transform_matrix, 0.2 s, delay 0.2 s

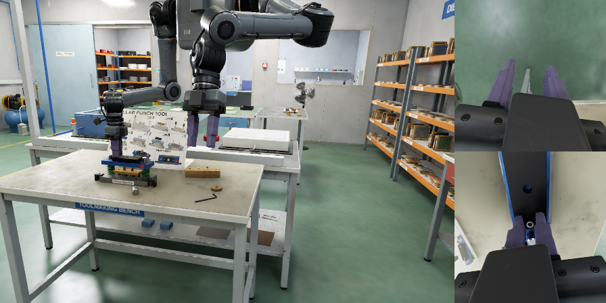R 321 -272 123, 0 0 -100, 90 43 0, 17. L 546 337 301, 30 11 -95, 11 -99 -8, 42. Base. Camera 1094 741 463, -83 -50 -26, -52 85 2
right matrix: -0.433 0.901 0.002 0.321 0.901 0.433 -0.002 -0.272 -0.003 0.001 -1.000 0.123; gripper: 0.017
left matrix: 0.949 0.112 0.295 0.546 0.083 -0.991 0.109 0.337 0.305 -0.079 -0.949 0.301; gripper: 0.042
base: 0.000 0.000 0.000

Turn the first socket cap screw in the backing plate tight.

right matrix: -0.787 0.617 0.002 0.321 0.617 0.787 0.000 -0.272 -0.002 0.002 -1.000 0.123; gripper: 0.000
left matrix: 0.949 0.112 0.295 0.546 0.083 -0.991 0.109 0.337 0.304 -0.079 -0.949 0.301
